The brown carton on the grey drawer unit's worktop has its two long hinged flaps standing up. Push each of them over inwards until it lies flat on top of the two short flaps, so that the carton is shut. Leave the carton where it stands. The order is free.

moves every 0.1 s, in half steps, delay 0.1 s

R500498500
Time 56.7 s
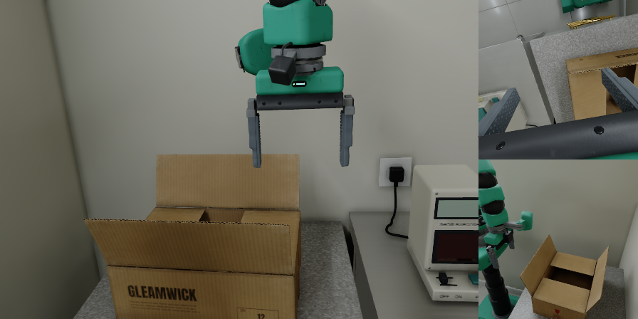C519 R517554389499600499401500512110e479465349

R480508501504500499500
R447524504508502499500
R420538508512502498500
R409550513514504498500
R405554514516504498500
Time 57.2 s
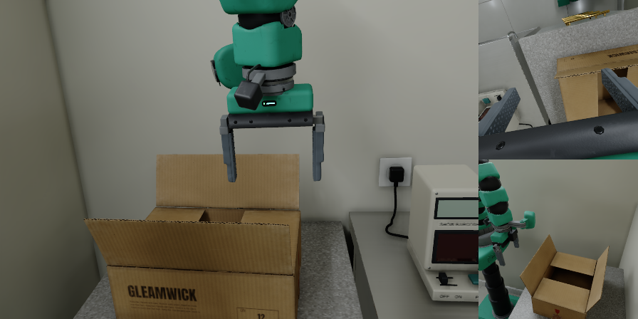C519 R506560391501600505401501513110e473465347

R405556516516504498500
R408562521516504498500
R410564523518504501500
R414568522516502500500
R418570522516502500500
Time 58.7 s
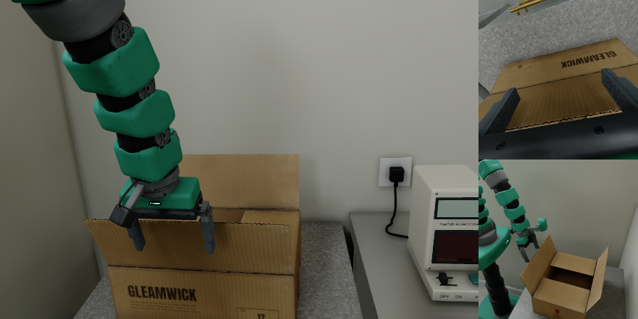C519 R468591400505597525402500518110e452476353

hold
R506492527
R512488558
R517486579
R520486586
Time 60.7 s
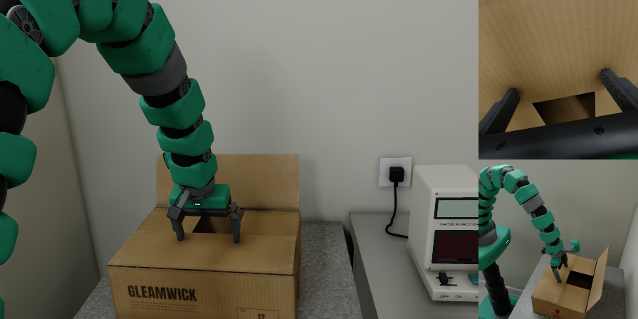C519 R477612444505597525402500518110e462499394

R501472508
R504438517502500500500
R505414533506500499500
R510410544510500498500
R511416560512500498500
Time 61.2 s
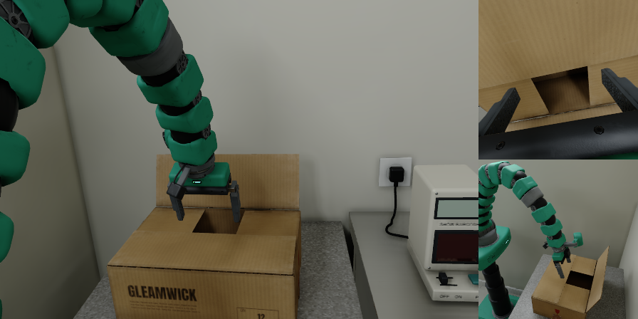C519 R477600449505596528402500518110e460493392

R512422570514500498500
R514430581514500498500
R516438585514500498500
R517446587516500498500
R516454593517500496500
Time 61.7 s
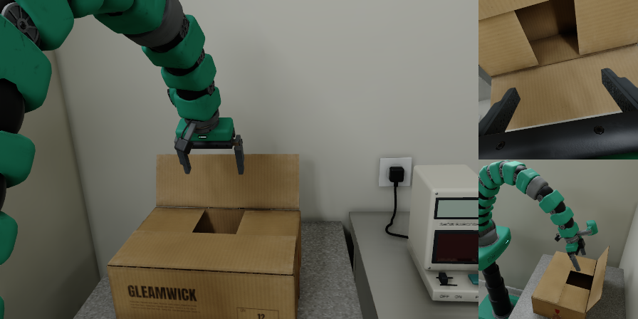C519 R481582469507592539402500518110e459488394

R516466595517500496500
R518474600517500496500
R520492600514500498500
R518510598514500498500
R516538585
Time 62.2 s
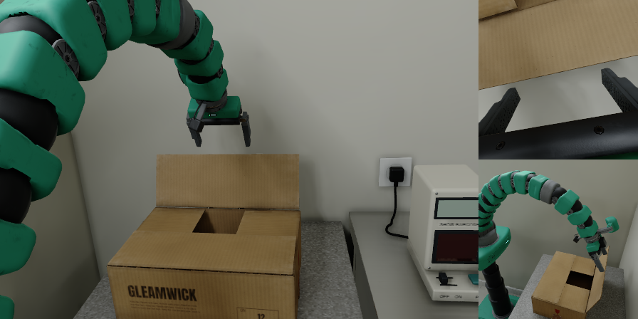C519 R486576497509586549402500518110e463499410

R512558567
R507566546
R504554527
R501532508
R502510502
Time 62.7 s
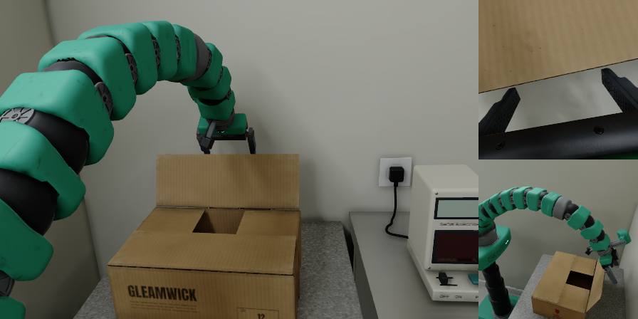C519 R488590508509585551402500518110e466512419

hold
hold
R495490469
R489482438
R484474415
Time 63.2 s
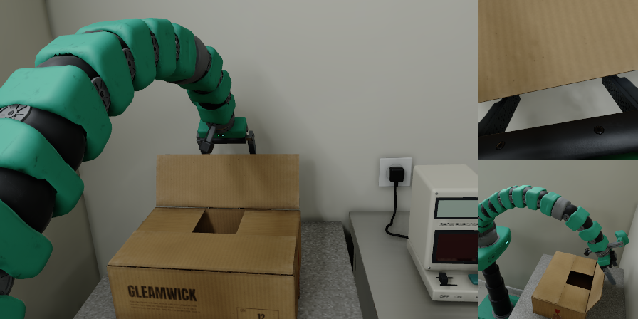C519 R488589505510585552402500518110e466511418

R483482409496500501500
R482500402486500502500
R482512400479500503500
R484528405473500504500
R484540405471500506500
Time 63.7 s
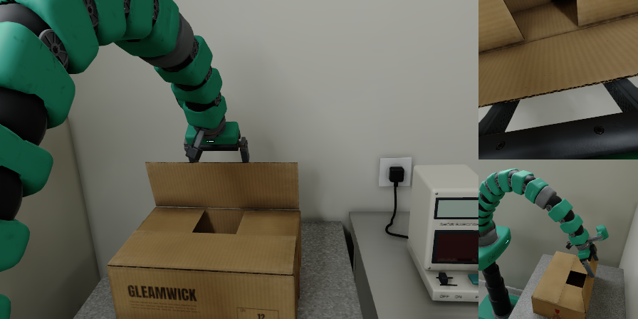C519 R483589481508589546402500518110e462497403

R486554415469500505500
R487570425469500505500
R490574444479500505500
R493568463490500502500
R497552479
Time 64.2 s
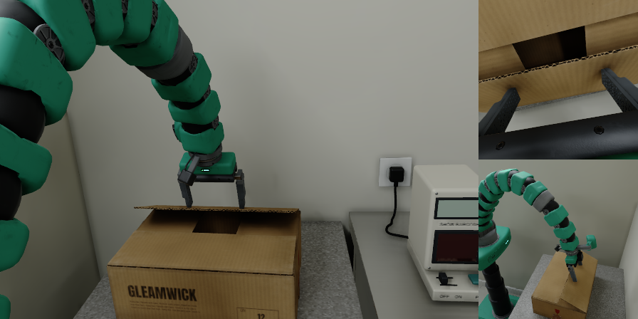C519 R480604462505596527402500518110e462499402

R498540488
R499526494
R499516496
R500506498
hold
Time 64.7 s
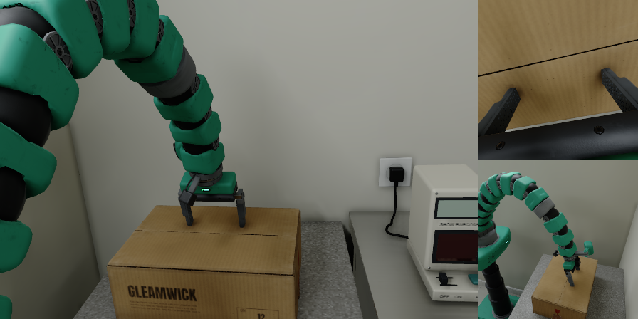C519 R480612460505596526402500518110e463505404

hold
R501474496e489486494
R499444494e485464482
R498418488
R495414479
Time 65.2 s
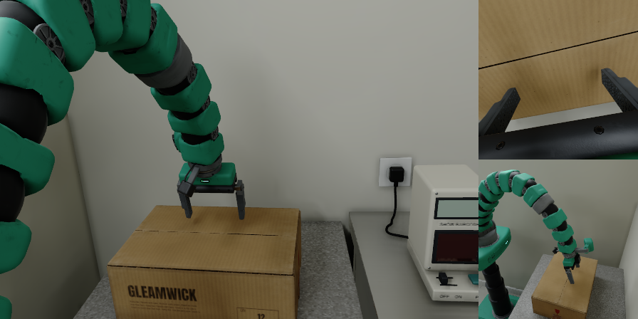C519 R479605460505596526402500518110e461501403

R495414469
R493412465
R495424463
R495438469
R497464481
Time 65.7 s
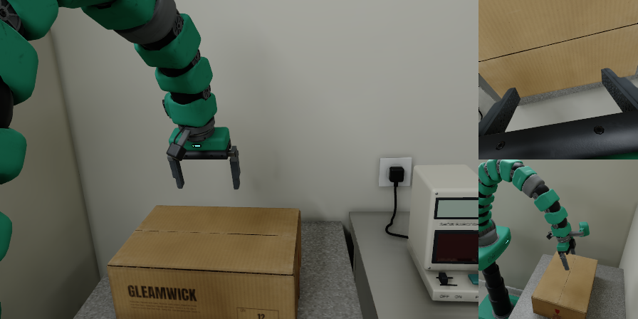C519 R478585452505596526402500518110e457486391

R499486494
hold
hold
hold
hold
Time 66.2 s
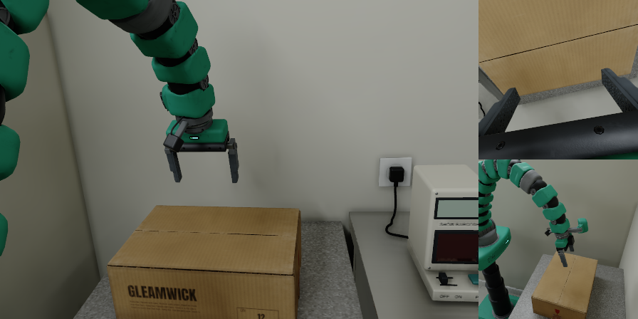C519 R478582451505597526402500518110e456483388

hold
hold
hold
hold
hold
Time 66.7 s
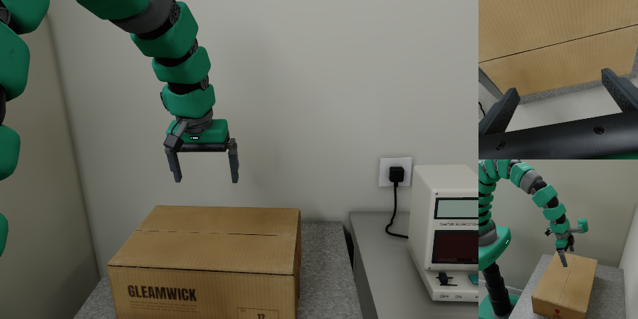C519 R478582451505597526402500518110e456483388

hold
hold
hold
hold
hold
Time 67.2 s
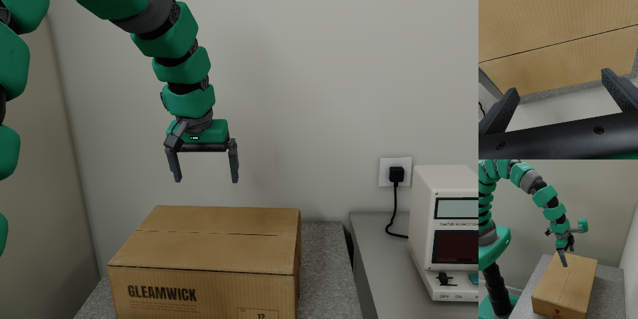C519 R478582451505597526402500518110e456483388

hold
hold
hold
hold
hold
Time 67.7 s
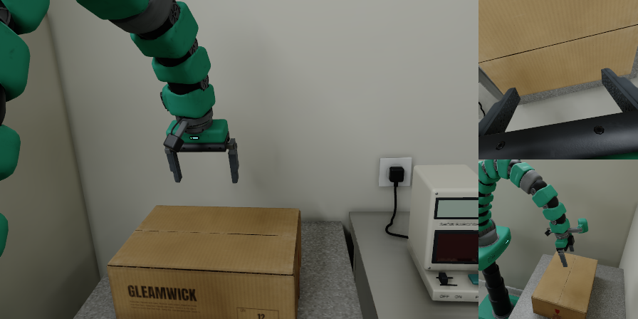C519 R478582451505597526402500518110e456483388

done
